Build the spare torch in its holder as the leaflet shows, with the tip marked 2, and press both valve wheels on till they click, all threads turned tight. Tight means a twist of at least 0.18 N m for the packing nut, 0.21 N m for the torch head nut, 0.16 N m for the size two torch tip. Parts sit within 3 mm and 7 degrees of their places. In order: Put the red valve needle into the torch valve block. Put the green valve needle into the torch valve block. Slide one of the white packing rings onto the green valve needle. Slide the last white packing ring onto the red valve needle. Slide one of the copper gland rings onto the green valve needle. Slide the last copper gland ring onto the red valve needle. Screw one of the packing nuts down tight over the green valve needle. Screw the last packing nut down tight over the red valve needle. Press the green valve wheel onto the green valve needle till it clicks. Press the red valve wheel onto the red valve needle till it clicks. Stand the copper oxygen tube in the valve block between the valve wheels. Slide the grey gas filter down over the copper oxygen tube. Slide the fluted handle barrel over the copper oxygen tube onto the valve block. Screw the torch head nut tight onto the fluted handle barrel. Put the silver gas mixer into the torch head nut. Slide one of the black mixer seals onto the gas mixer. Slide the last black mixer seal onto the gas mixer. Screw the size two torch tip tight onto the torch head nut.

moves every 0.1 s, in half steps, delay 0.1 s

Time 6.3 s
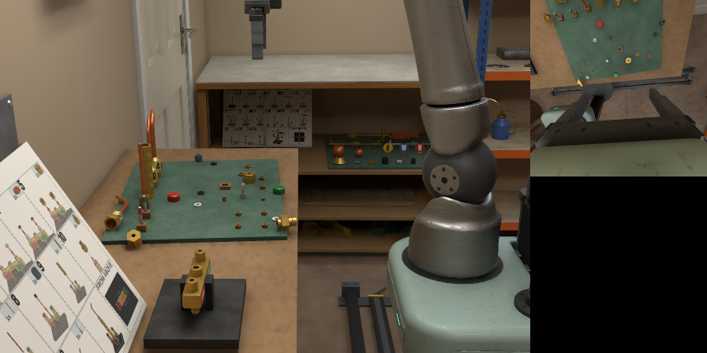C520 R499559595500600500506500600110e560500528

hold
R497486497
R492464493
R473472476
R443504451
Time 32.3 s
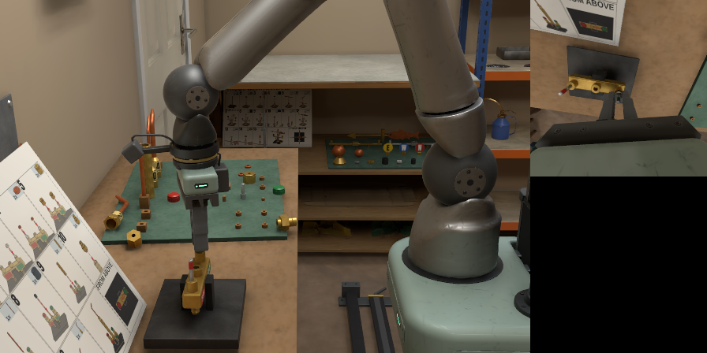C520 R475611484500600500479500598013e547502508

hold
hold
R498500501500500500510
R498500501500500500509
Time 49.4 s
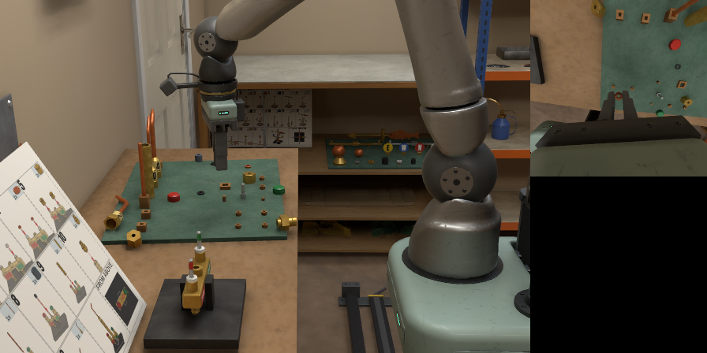C520 R479601544499600500479500598013e555500518

R491474384
R490476385
R489476384
R489478384
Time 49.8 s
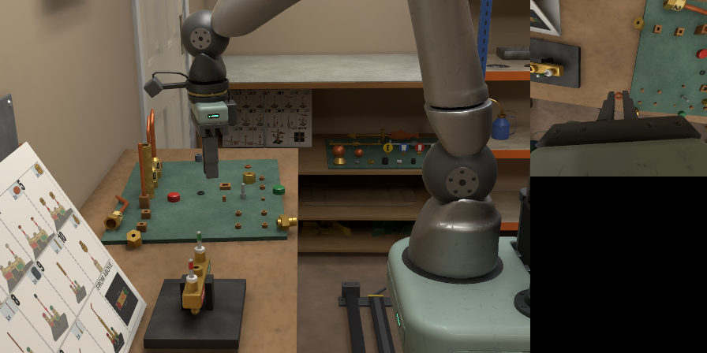C520 R477596518500600500479500598013e559499513

R490482382
R490486385
R489500388
R491516399
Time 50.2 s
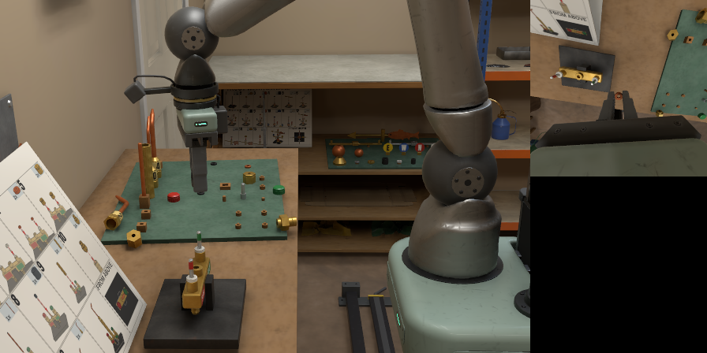C520 R474593493500600500479500598013e556499509

R495536433
R498546468
R498536491
R499516498
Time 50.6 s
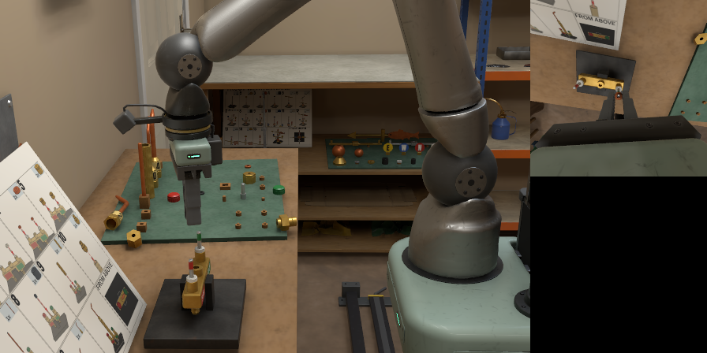C520 R473601483500600500479500598013e550501507

hold
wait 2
R501502502
R507504502
R510504502
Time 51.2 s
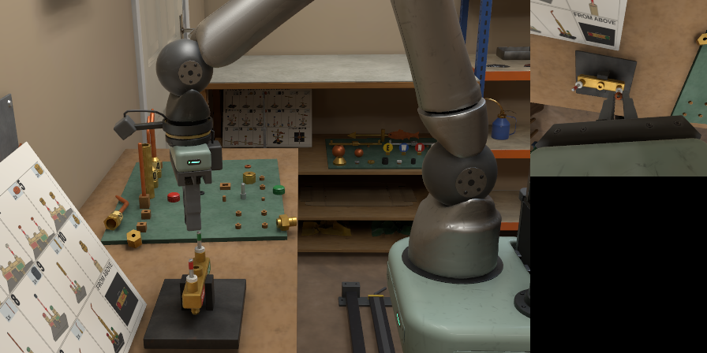C520 R474602483500600500479500598013e550501507

R508504501
R506508501502500499500
R503510500
R501510502
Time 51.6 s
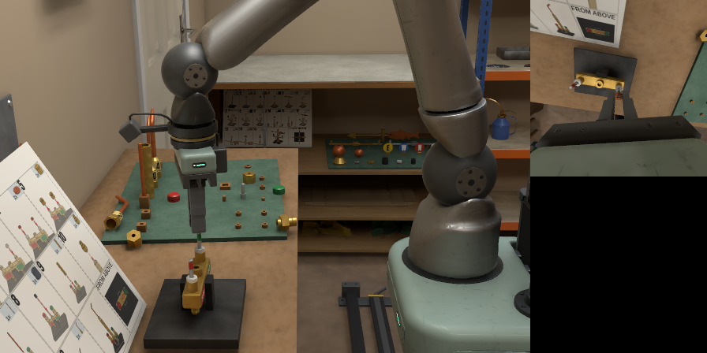C520 R475604483500600500479500598013e551501507

R500510500
R500512500
R500512500
R500510500
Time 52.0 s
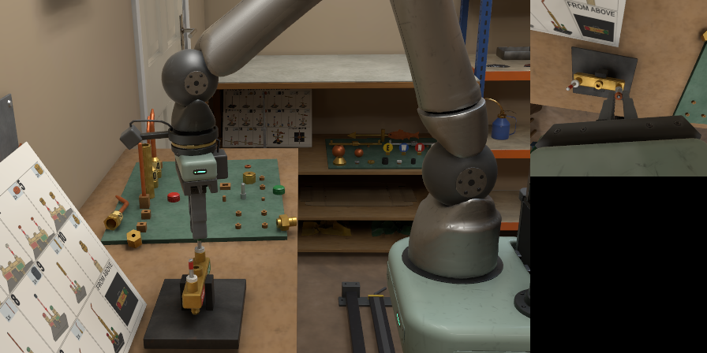C520 R475606484500600500479500598013e549501507

R500510500
R500510500
R498510501
R500512500
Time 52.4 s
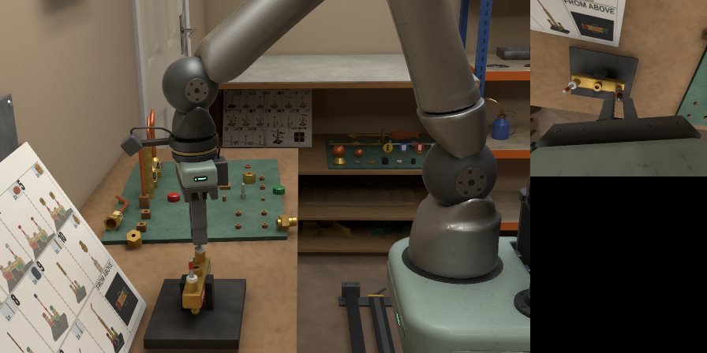C520 R475608484500600500479500598013e548502507

R500512500
R500508500
R500504500
hold
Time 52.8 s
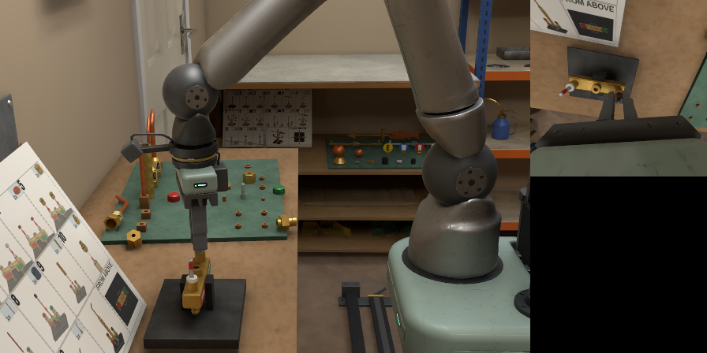C520 R475610484500600500479500598013e547502507

hold
R500500500500500500510
R500500500500500500509
hold
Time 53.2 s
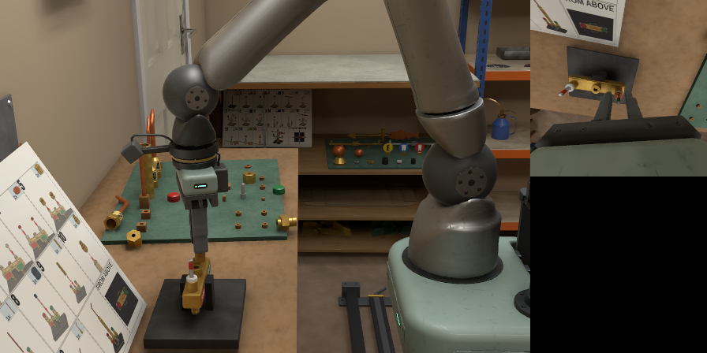C520 R475610484500600500479500598022e547502507

hold
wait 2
R500480500
R500458503
R502440519
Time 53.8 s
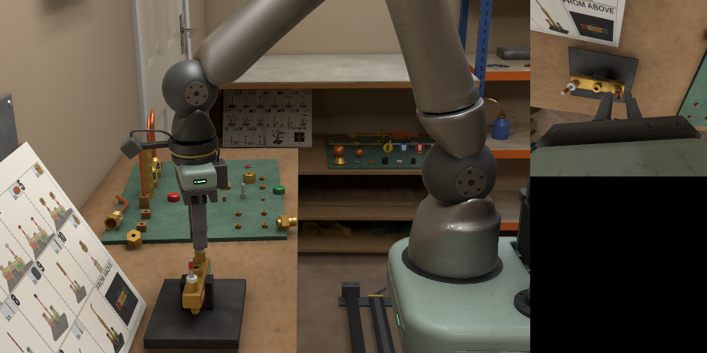C520 R475604484500600500479500598022e550501507

R504434540
R507452576
R510478605500500500504
R511496619
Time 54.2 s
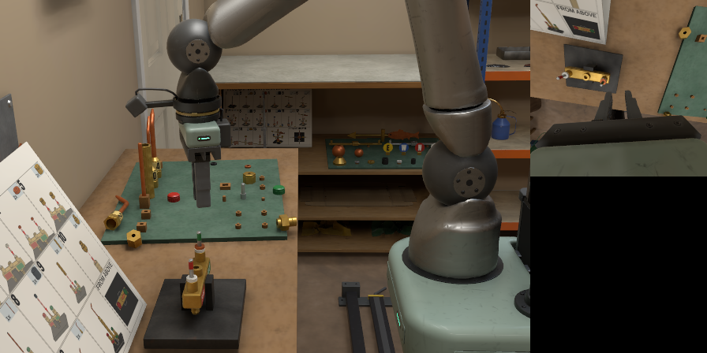C520 R477596499500600500479500598027e558499510

R511506619
R510512621
R510512621
R511512619
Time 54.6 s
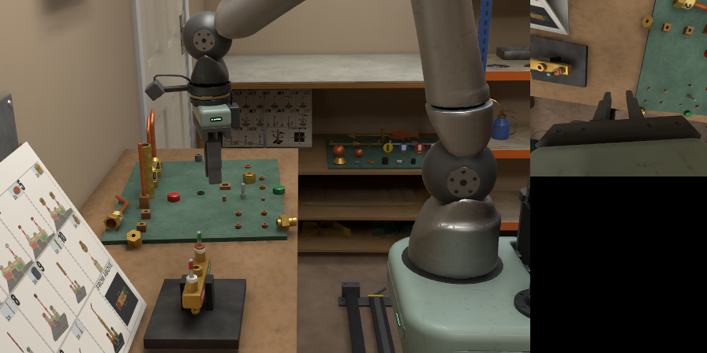C520 R480597526500600500479500598026e560499514

R511516619
R510516618
R508516619
R510514621
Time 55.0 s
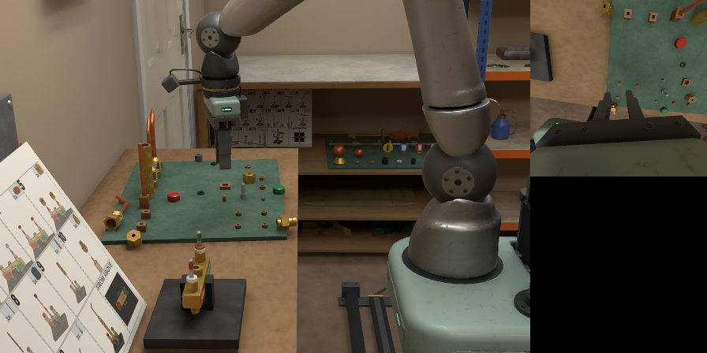C520 R482601552500600500479500598026e556500520

R511516619
R511516619
R510516618
R511516619
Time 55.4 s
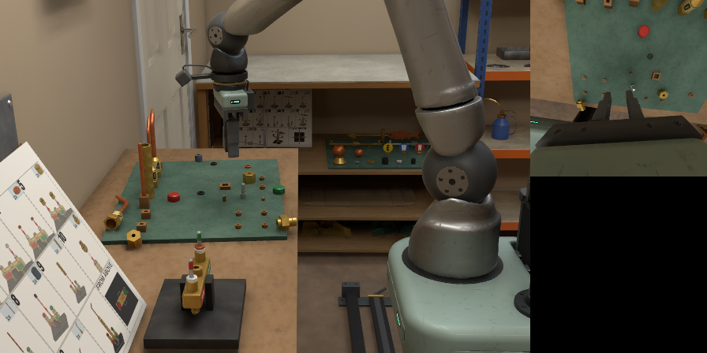C520 R485604579500600500479500598026e548503529

R511516619
R511516619
R510518618
R510522618e475540574
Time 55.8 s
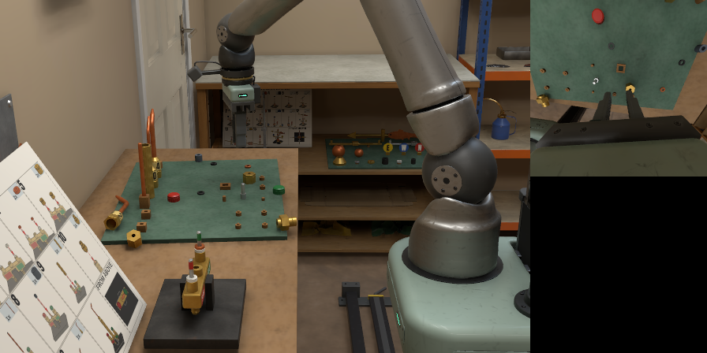C520 R488608605500600500479500598026e541510543

R510530615
R511542606
R507552592
R504558559
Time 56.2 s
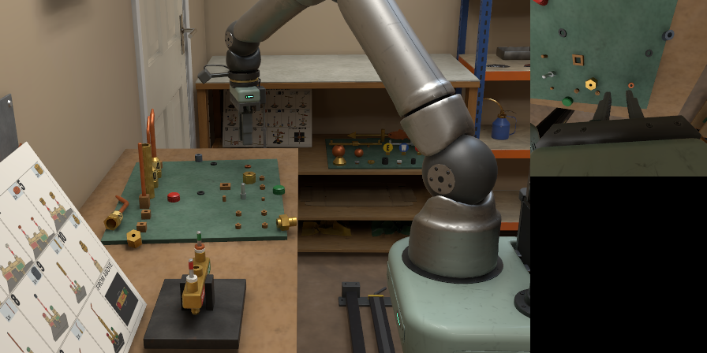C520 R491617629500600500479500598026e536522560

R500556526
R499536506
R500516500
hold
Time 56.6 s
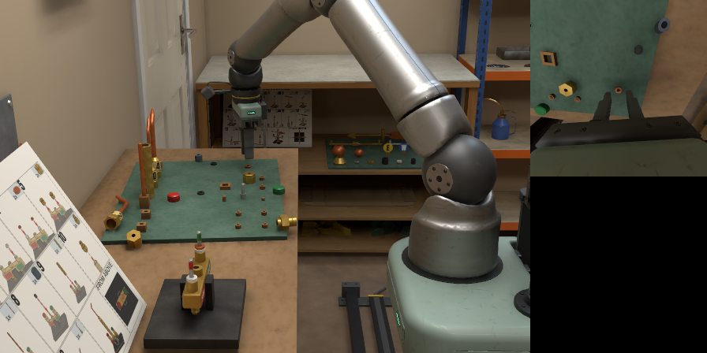C520 R491625632500600500479500598026e534526564

R499502498
hold
hold
R500510500
R500520500
